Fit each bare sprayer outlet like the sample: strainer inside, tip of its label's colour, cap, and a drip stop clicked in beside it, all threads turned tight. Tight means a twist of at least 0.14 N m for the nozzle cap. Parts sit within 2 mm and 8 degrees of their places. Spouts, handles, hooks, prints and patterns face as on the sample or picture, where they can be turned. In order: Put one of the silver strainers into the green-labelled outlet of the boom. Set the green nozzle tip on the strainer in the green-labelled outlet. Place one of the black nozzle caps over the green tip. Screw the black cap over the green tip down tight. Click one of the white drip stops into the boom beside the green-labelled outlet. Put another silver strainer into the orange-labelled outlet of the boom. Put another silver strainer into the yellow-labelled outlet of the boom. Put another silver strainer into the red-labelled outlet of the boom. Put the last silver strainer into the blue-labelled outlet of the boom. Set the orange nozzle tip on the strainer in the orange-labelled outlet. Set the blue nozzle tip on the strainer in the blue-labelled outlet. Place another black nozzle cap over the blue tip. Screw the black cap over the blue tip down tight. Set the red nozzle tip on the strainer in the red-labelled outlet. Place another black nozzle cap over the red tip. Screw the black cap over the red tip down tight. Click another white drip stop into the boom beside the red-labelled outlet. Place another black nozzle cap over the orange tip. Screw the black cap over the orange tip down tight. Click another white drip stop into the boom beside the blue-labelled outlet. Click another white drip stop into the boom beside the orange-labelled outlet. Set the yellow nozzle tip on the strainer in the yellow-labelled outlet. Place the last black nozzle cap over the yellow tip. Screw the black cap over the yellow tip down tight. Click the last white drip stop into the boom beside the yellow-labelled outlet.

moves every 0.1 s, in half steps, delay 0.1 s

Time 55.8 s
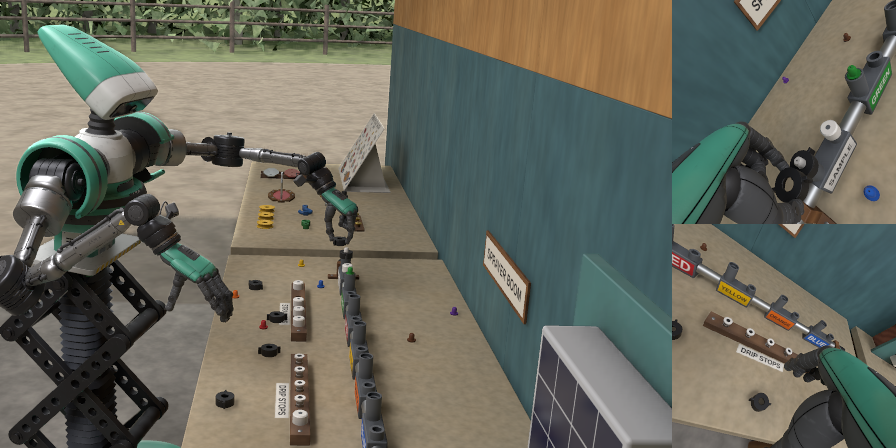C516 R439651607500600500598500481096t515488623i521606624m504606625r487607622l472604602e344647621 L510663771500600500409500542020t515478624i515433625m507455562r490457556l478458551e423618840

L512486417500462500500e547494435
L512488417500462500500
L513490416500464500500
L513492416500464500500
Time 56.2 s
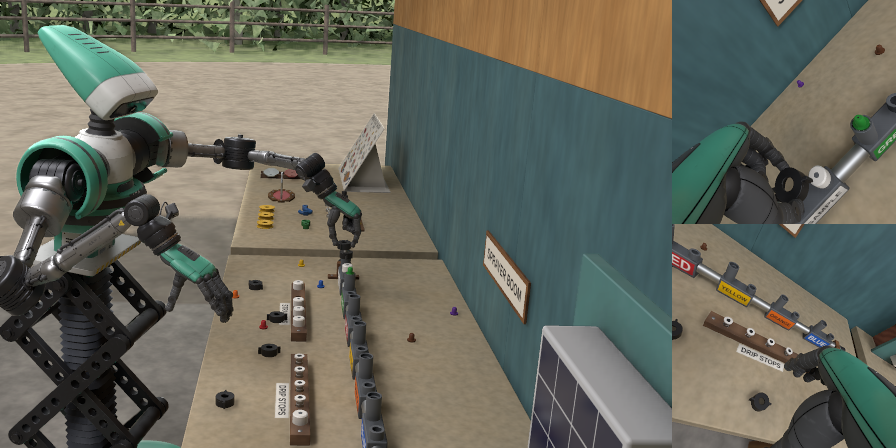C516 R439651607500600500598500481096t515488623i521606624m504606625r487607622l472604602e345647621 L513660754500600500401500515020t515478624i515433625m507455562r490457556l478458551e433617827

L511498419500466500500
L510498426499468499500
L509498439499472499500
L507500450500474500500
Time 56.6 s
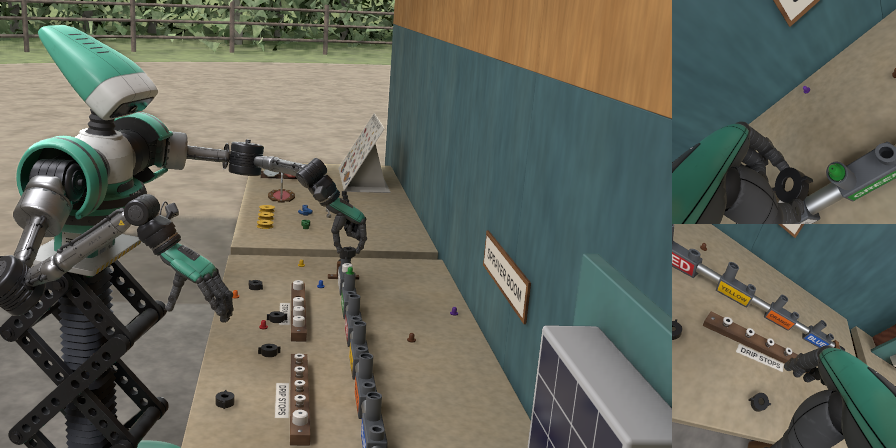C516 R439651607500600500598500481096t515488623i521606624m504606625r487607622l472604602e345647620 L515659738500600500400500491020t515478624i515433625m507455562r490457556l478458551e440617808

L505502464500478500500
L503502476501482499500
L502502489501488499500
hold
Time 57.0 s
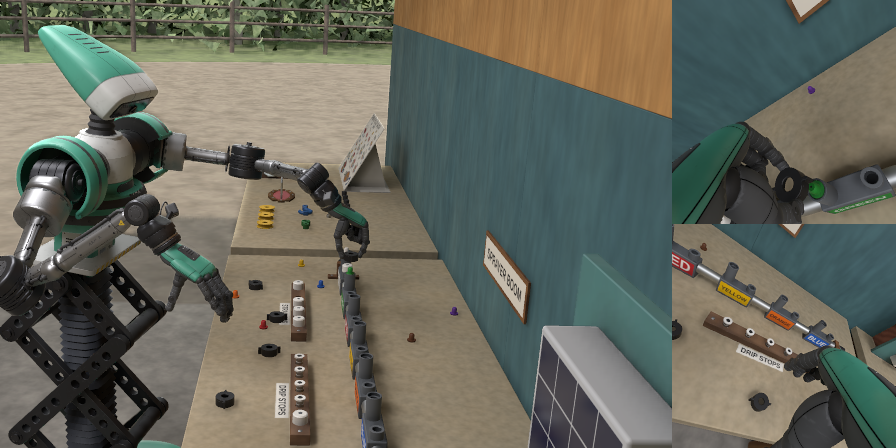C516 R439651607500600500598500481096t515488623i521606624m504606625r487607622l472604602e345647620 L516660731500600500403500476020t515478624i515433625m507455562r490457556l478458551e442617796

hold
hold
hold
hold
L498502496
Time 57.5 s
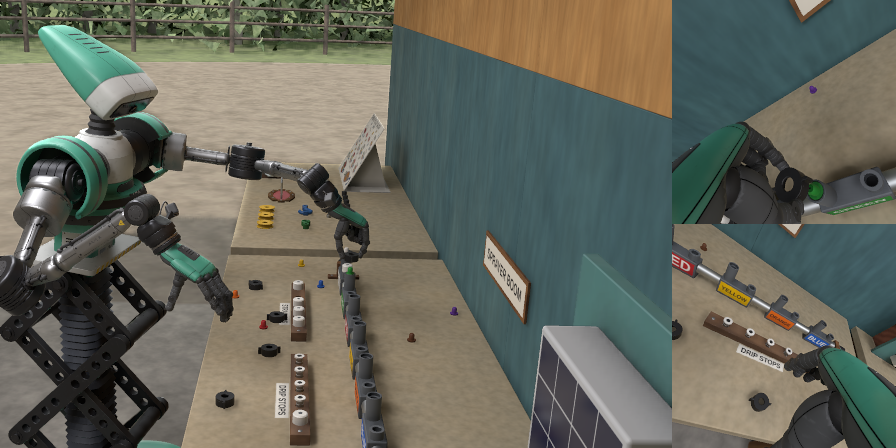C516 R439651607500600500598500481096t515488623i521606624m504606625r487607622l472604602e345647621 L516660731500600500403500475020t515478624i515433625m507455562r490457556l478458551e442616794

L498504493
L498506490
L500508492e500496494
L500510492
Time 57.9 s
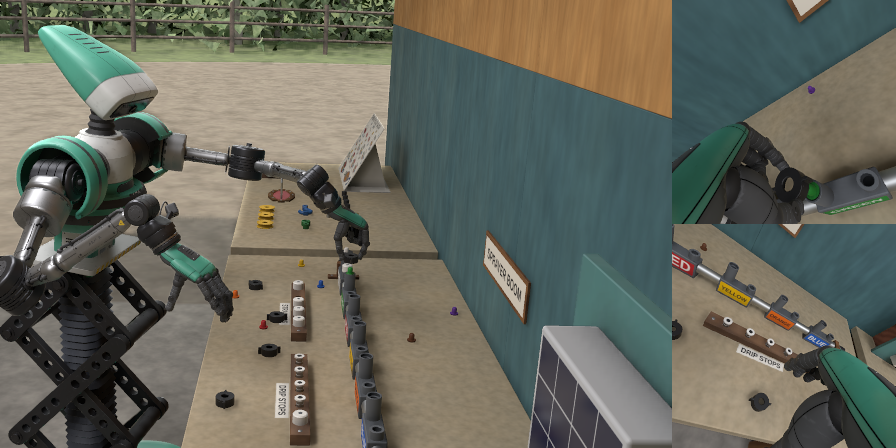C516 R439651607500600500598500481096t515488623i521606624m504606625r487607622l472604602e345647621 L516661729500600500403500475020t515478624i515433625m507455562r490457556l478458551e442617793

L498508493
L498508496
L499508499
L500510500
